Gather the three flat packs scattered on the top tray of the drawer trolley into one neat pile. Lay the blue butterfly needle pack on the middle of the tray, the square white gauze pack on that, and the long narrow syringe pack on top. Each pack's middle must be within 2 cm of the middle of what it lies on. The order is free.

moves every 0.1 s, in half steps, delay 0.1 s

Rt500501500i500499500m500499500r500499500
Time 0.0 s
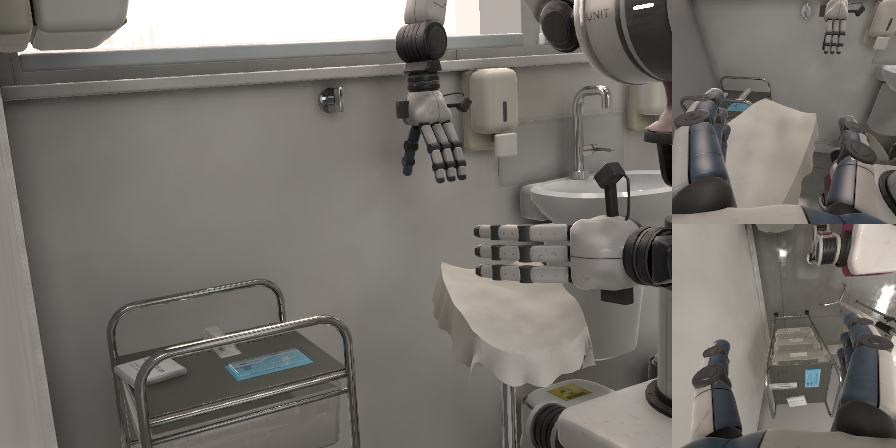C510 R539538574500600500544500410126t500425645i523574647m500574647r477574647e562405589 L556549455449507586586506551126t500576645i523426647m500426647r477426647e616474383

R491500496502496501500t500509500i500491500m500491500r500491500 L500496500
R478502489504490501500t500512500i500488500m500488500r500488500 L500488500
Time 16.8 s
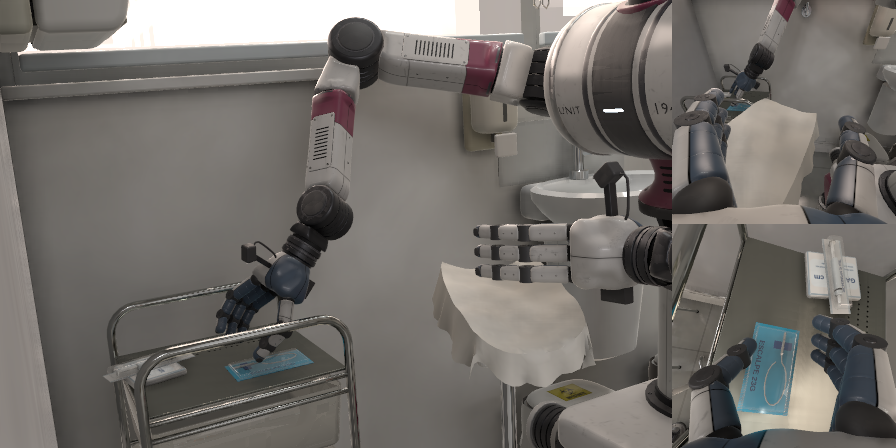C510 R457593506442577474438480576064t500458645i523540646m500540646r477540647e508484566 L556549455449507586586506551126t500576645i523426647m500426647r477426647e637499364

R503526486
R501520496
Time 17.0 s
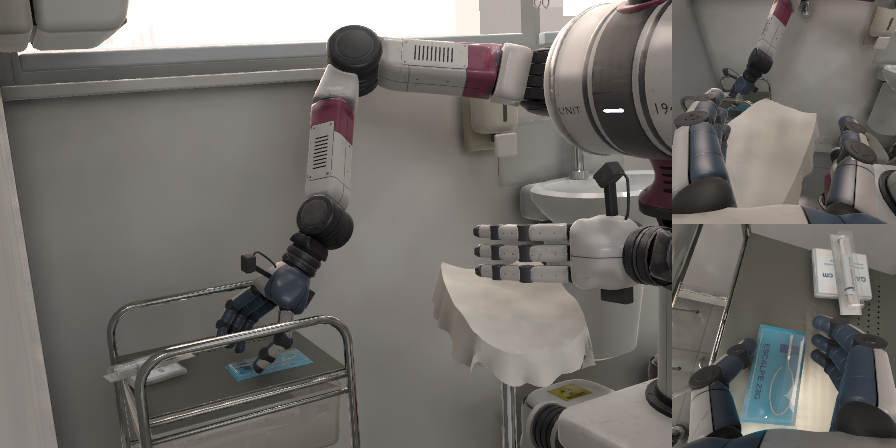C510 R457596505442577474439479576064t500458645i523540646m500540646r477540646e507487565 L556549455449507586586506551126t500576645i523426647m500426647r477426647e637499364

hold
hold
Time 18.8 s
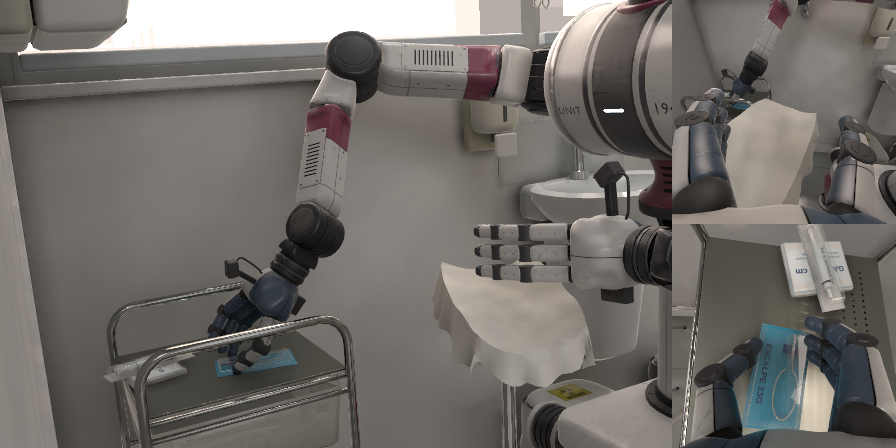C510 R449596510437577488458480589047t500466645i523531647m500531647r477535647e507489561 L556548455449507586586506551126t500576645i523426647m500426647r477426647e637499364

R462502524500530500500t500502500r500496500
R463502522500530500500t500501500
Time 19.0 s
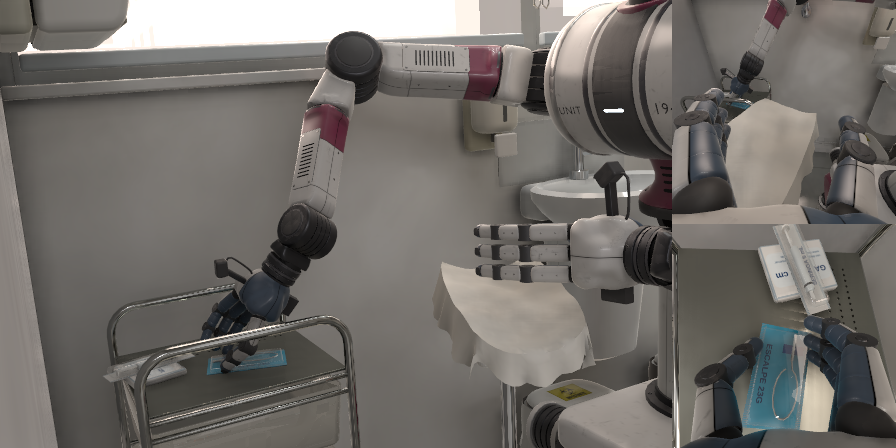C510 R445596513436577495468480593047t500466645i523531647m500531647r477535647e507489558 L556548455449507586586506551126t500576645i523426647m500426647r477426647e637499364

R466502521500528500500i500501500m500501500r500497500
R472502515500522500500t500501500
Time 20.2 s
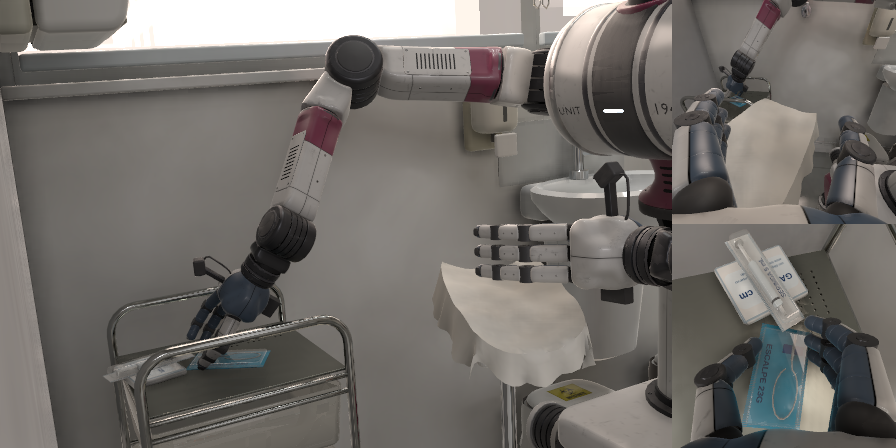C510 R439596516437577506485480597050t500465645i523532647m500532647r477536647e506491555 L556549455449507586586506551126t500576645i523426647m500426647r477426647e637499364

R503476499t500493500i500508500m500508500r500506500
R504464500t500486500i500515500m500515500r500514500
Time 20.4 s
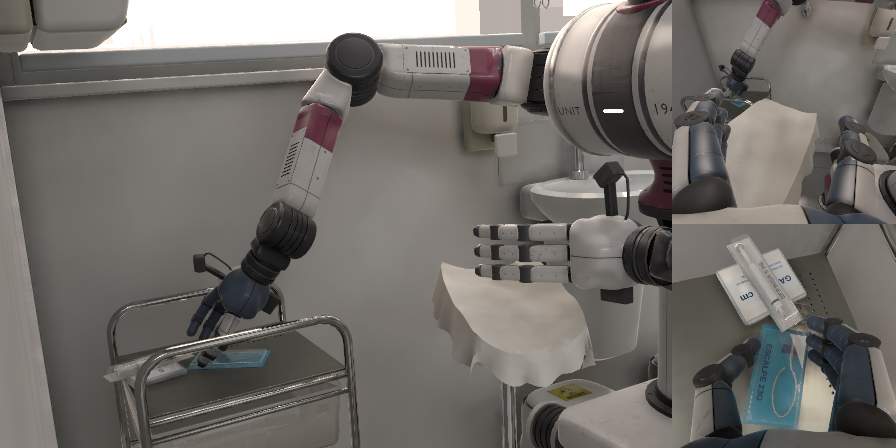C510 R439593516437577506484480597055t500462645i523535647m500535647r477538647e507489556 L556548455449507586586506551126t500576645i523426647m500426647r477426647e637499364

R503454499500496500500t500479500i500522500m500522500r500520499
R491454496497484501500t500478500i500521500m500521500r500521499
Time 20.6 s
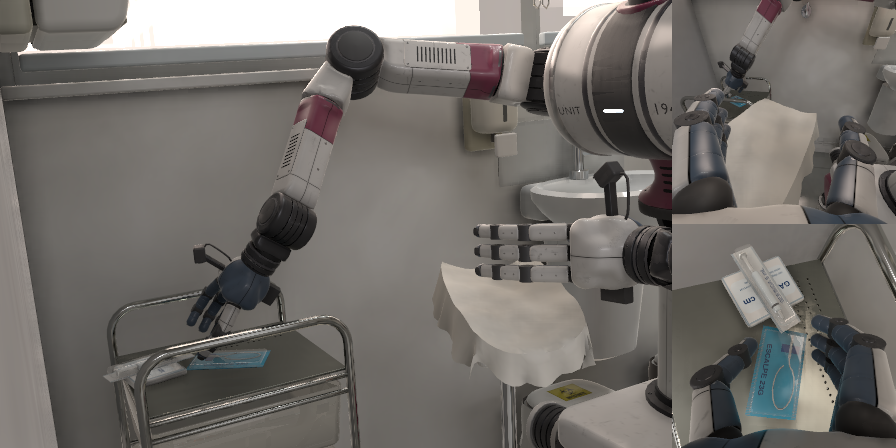C510 R440589516436577505483480597075t500453645i523546647m500546647r477548647e507485557 L556548455449507586586506551126t500576645i523426647m500426647r477426647e637499364

R476460490497472503500i500516499m500516499r500514499
R466476488495464502500
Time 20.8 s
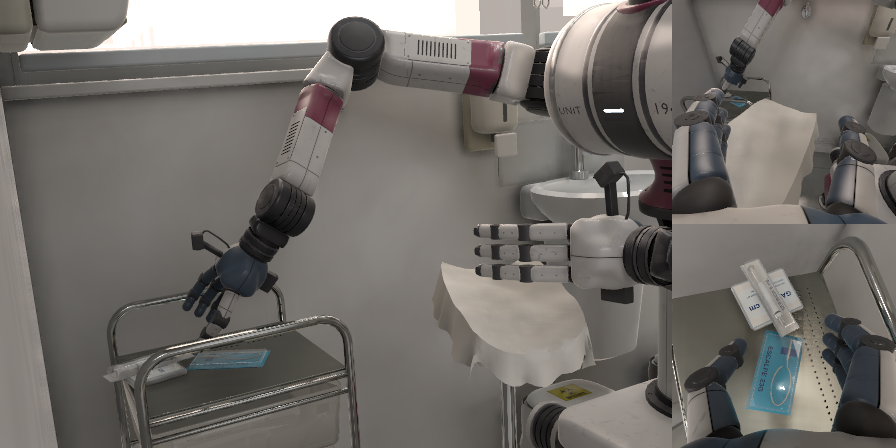C510 R437584515435576498474481595099t500441646i523558647m500558647r477560647e508482560 L556548455449507586586506551126t500576645i523426647m500426647r477426647e637499364

R460488488494460504500i500504500m500504500r500502500
R455498488494458504500
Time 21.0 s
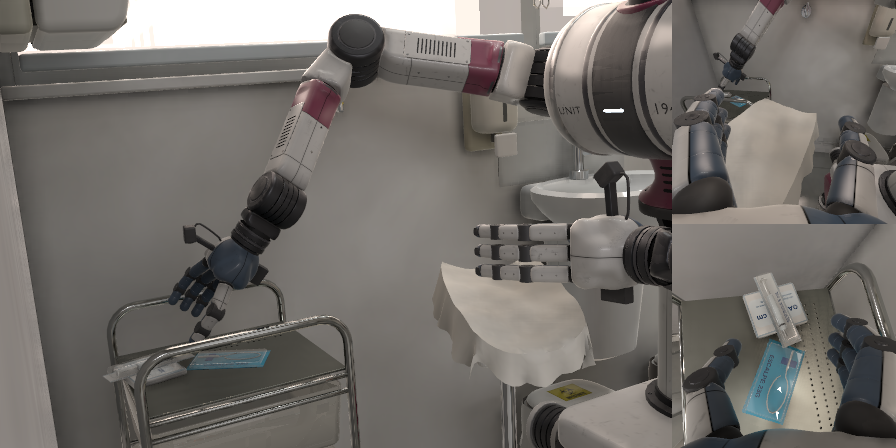C510 R433583514436575487461482590105t500438645i523561646m500561646r477561647e508482563 L556549455449507586586506551126t500576645i523426647m500426647r477426647e637499364

R452504490495458502500
R452510490493460501500
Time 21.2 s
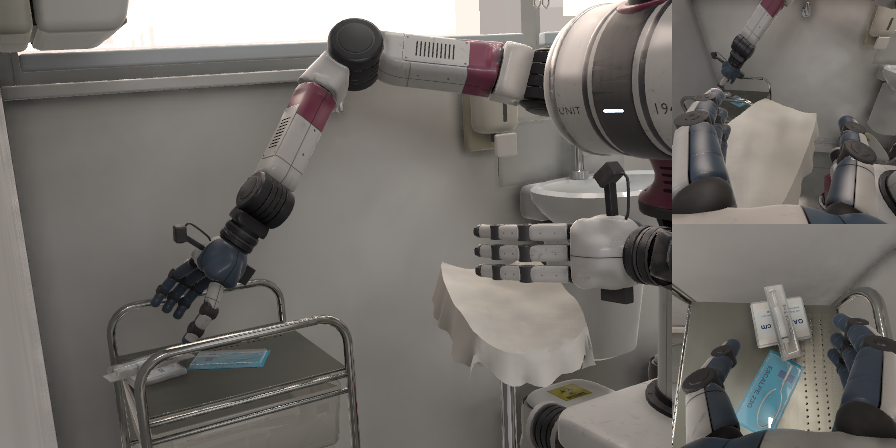C510 R428583512438575476448483584106t500438645i523562647m500562647r477562647e508484563 L556548455449507586586506551126t500576645i523426647m500426647r477426647e637499364

R457510489493464501500
R466510493496472500500
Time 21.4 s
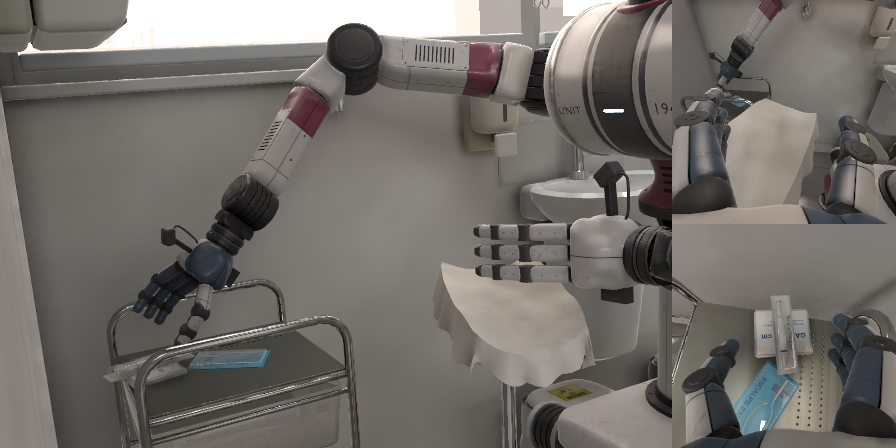C510 R423584511441574466437485576107t500438645i523562647m500562647r477562647e507487561 L556549455449507586586506551126t500576645i523426647m500426647r477426647e637499364

R479504494497482501500
R490502498499492502500
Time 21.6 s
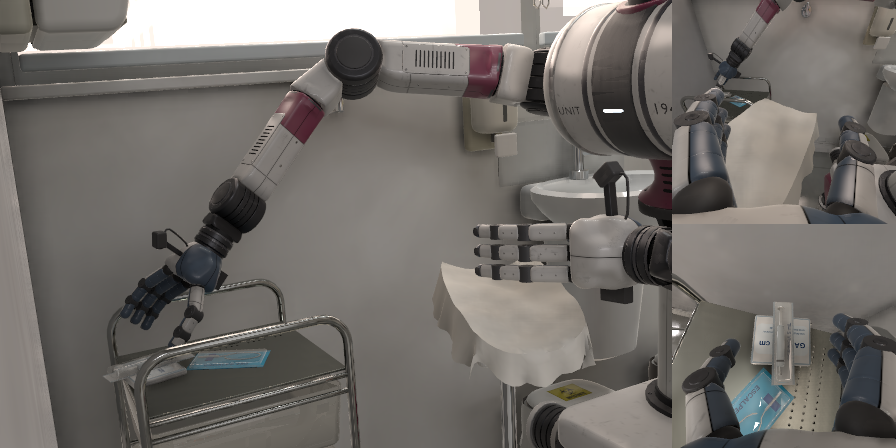C510 R421585510444573461432486572107t500437645i523562647m500562647r477562647e507488558 L556549455449507586586506551126t500576645i523426647m500426647r477426647e637499364

hold
hold
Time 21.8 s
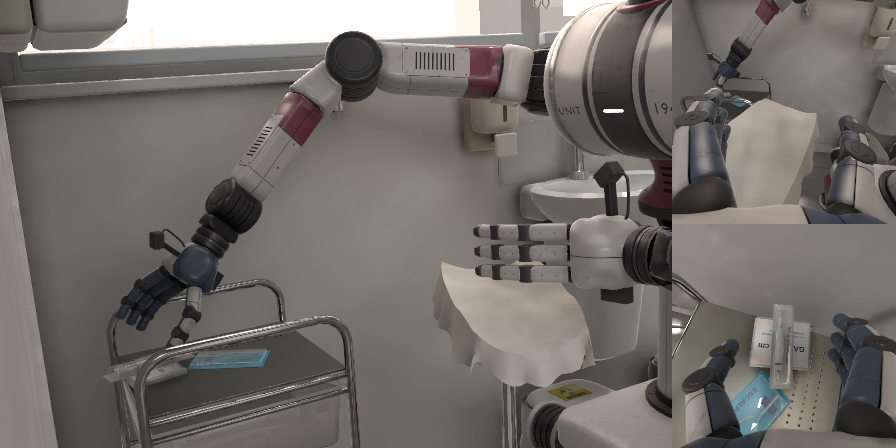C510 R421585510444573461431485571107t500437645i523562647m500562647r477562647e507489558 L556548455449507586586506551126t500576645i523426647m500426647r477426647e637499364

R500500500500500500500
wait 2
R495510496
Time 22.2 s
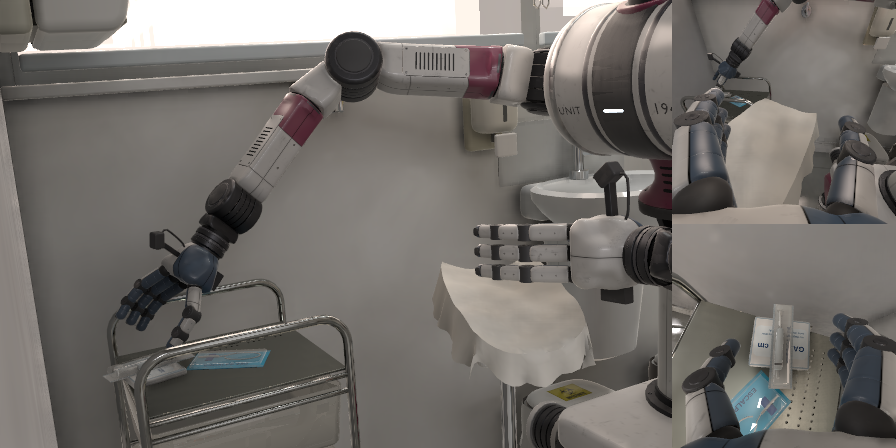C510 R421585510444573461431485571107t500437645i523562647m500562647r477562647e507489558 L556548455449507586586506551126t500576645i523426647m500426647r477426647e637499364

R490520492
R487532488
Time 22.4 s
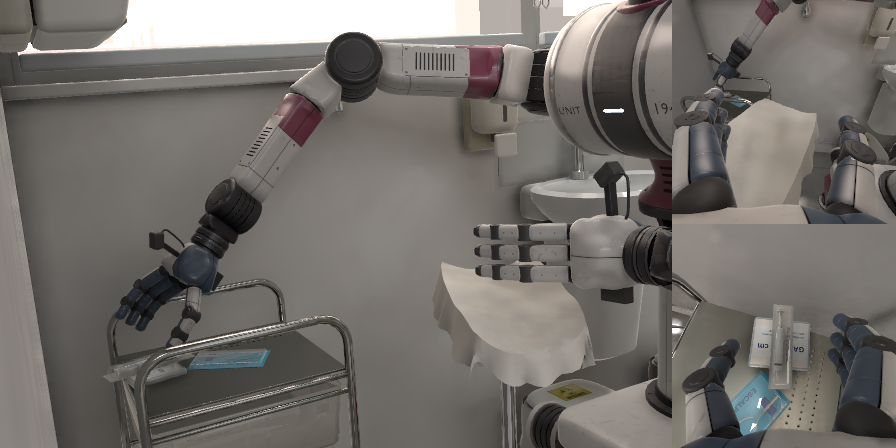C510 R420586510444573461431486571107t500437645i523562647m500562647r477562647e506491556 L556548455449507586586506551126t500576645i523426647m500426647r477426647e637499364

R487534488
R489534489
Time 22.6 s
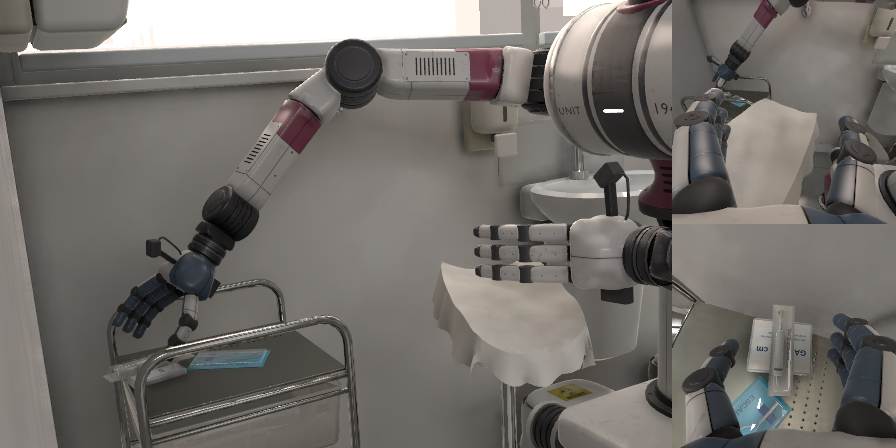C510 R419589509444573461431485571107t500437645i523562647m500562647r477562647e506495554 L556549455449507586586506551126t500576645i523426647m500426647r477426647e637499364

R491530494
R495524496
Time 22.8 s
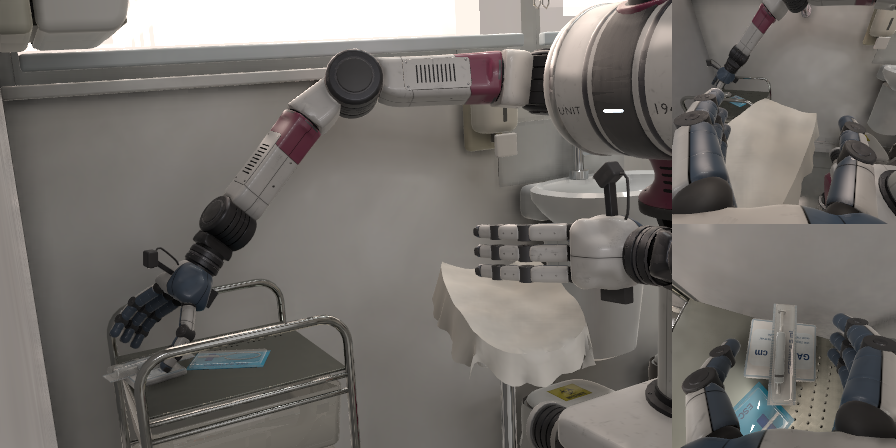C510 R418593508444573461431486571107t500437645i523562647m500562647r477562647e506499552 L556549455449507586586506551126t500576645i523426647m500426647r477426647e637499364

R498518499
R498508499
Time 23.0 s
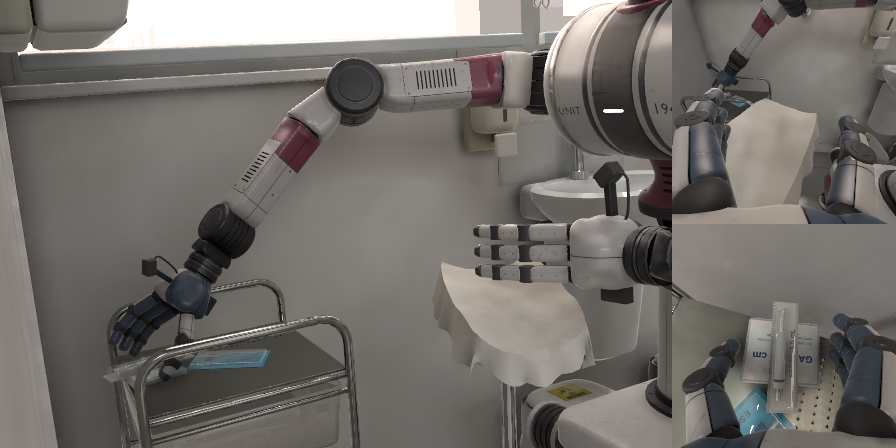C510 R417595507444573461431486571107t500437645i523562647m500562647r477562647e506501551 L556549455449507586586506551126t500576645i523426647m500426647r477426647e637499364

hold
hold
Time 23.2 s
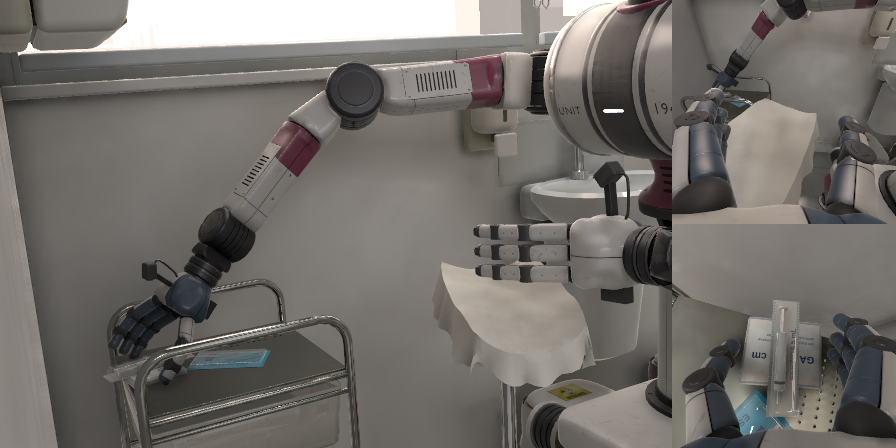C510 R417596507444573461431485571107t500437645i523562647m500562647r477562647e506501551 L556548455449507586586506551126t500576645i523426647m500426647r477426647e637499364

hold
Rt500505500i500492500m500492500r500495500
Ri500490500m500490500
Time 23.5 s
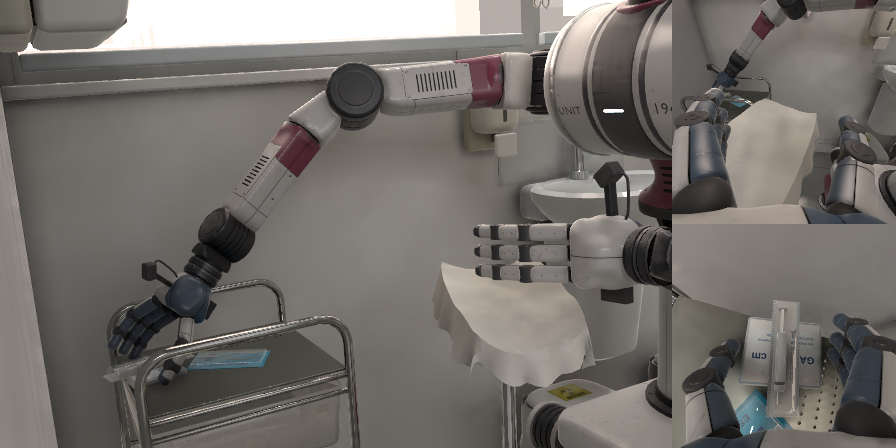C510 R417596507444573461431485571105t500438645i523561647m500561647r477561647e506501551 L556549455449507586586506551126t500576645i523426647m500426647r477426647e637499364

Ri500496500m500496500
Ri500496500m500496500r500495500
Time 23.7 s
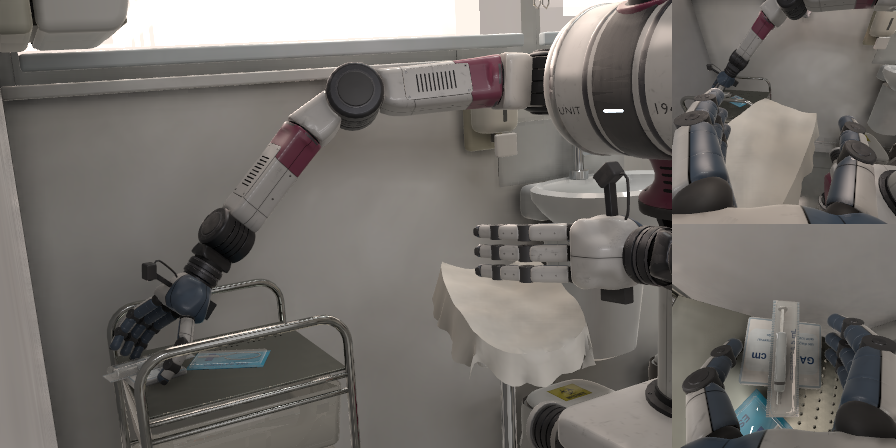C510 R417596507444573461431485571095t500441645i523554647m500554647r477557647e506501551 L556549455449507586586506551126t500576645i523426647m500426647r477426647e637499364

Rr500495500
Rt500502500
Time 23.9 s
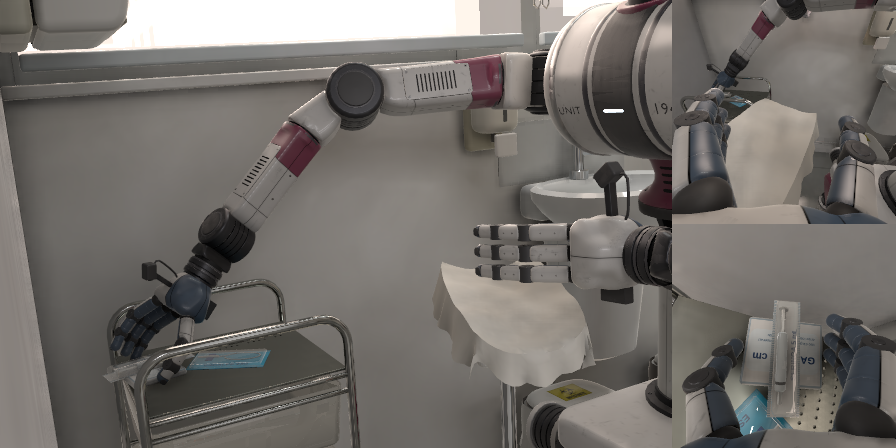C510 R417596507444573461431485571094t500442645i523554647m500554647r477555647e506501551 L556549455449507586586506551126t500576645i523426647m500426647r477426647e637499364

Rt500499500i500501500m500501500r500499500
Rt500503500i500499500m500499500r500499500
Rt500506501i500498500m500498500r500497501
Ri500497500m500497500
R500494500t500508500i500496500m500496500r500494500
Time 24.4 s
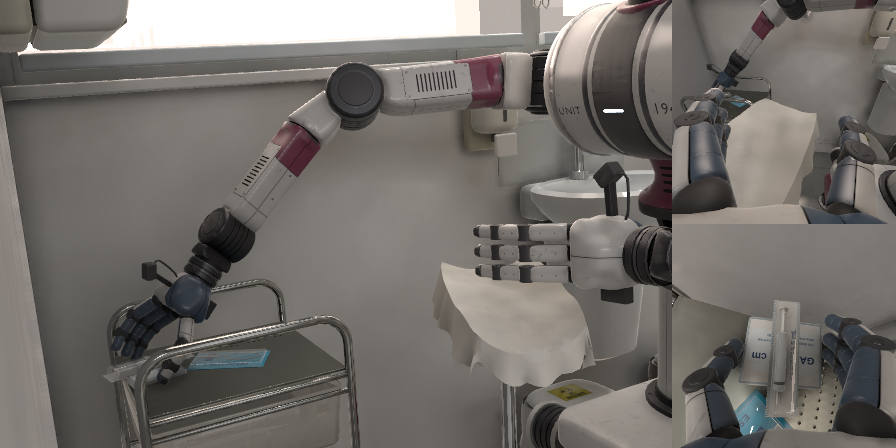C510 R417596507444573461431485571092t500443645i523552647m500552647r477555647e506501551 L556549455449507586586506551126t500576645i523426647m500426647r477426647e637499364

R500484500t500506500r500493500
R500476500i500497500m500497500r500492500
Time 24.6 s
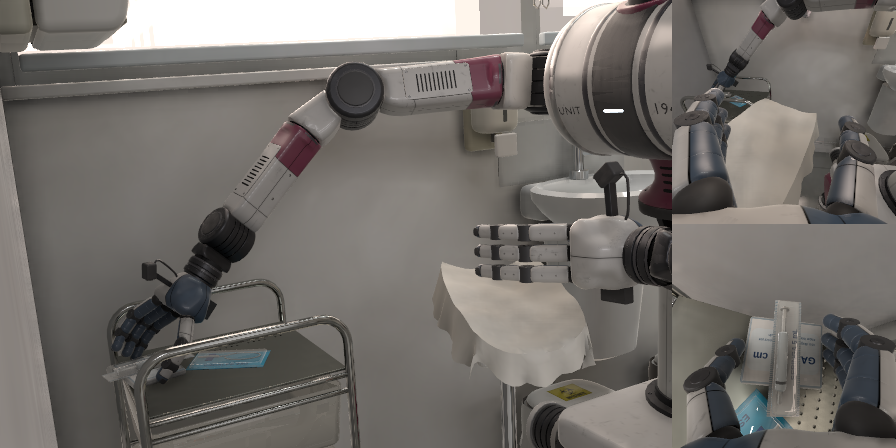C510 R417595507444573461431485571088t500445645i523550647m500550647r477556647e506500551 L556549455449507586586506551126t500576645i523426647m500426647r477426647e637499364

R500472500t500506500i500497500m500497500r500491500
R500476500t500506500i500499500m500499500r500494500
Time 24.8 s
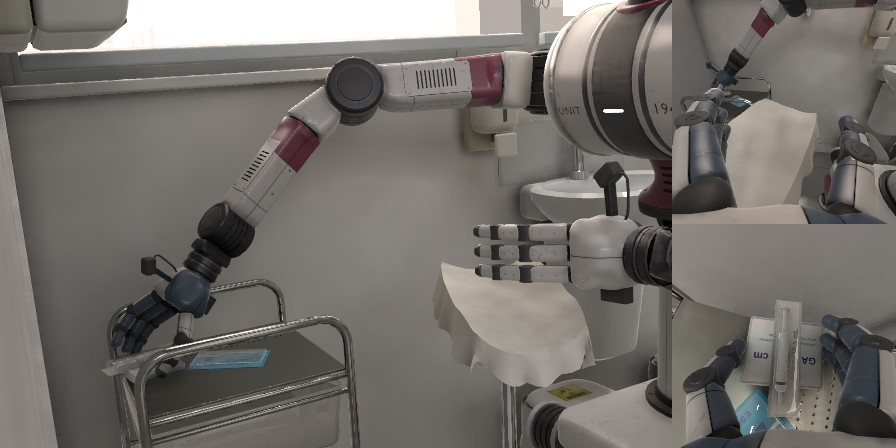C510 R417592507444573461431485571084t500447645i523549647m500549647r477551647e506497552 L556548455449507586586506551126t500576645i523426647m500426647r477426647e637499364

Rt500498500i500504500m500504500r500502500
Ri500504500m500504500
